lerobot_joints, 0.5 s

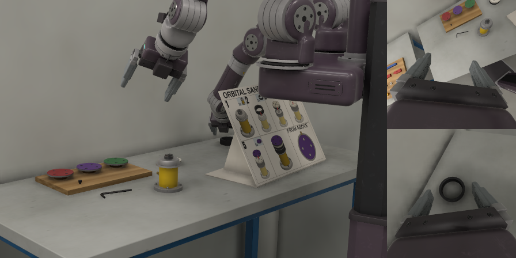R joints 21 79 52 17 90 -41 135, 494 -512 911, 15 -76 -64, -98 -20 1, 94. L joints 61 21 11 134 78 42 -10, 323 362 1201, 59 -29 -75, -71 -62 -33, 94. Torso joints 938. Base. Camera -413 1596 1423, 44 -87 -22, -89 -45 3
{"right_j1.pos": 21.2, "right_j2.pos": 78.6, "right_j3.pos": 52.0, "right_j4.pos": 16.7, "right_j5.pos": 89.8, "right_j6.pos": -40.6, "right_j7.pos": 134.9, "right_grip.pos": 100, "left_j1.pos": 61.4, "left_j2.pos": 21.2, "left_j3.pos": 11.4, "left_j4.pos": 133.9, "left_j5.pos": 77.7, "left_j6.pos": 42.4, "left_j7.pos": -9.5, "left_grip.pos": 100, "t1.pos": 938.3, "forward.pos": 0.0, "left.pos": 0.0, "turn_left.pos": 0.0}

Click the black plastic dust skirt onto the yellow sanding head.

{"right_j1.pos": 24.1, "right_j2.pos": 92.2, "right_j3.pos": 36.5, "right_j4.pos": 16.9, "right_j5.pos": 89.0, "right_j6.pos": -38.7, "right_j7.pos": 132.3, "right_grip.pos": 100, "left_j1.pos": 61.4, "left_j2.pos": 21.8, "left_j3.pos": 10.3, "left_j4.pos": 134.5, "left_j5.pos": 77.8, "left_j6.pos": 42.4, "left_j7.pos": -9.7, "left_grip.pos": 100, "t1.pos": 938.1, "forward.pos": -0.1, "left.pos": 0.0, "turn_left.pos": 0.0}
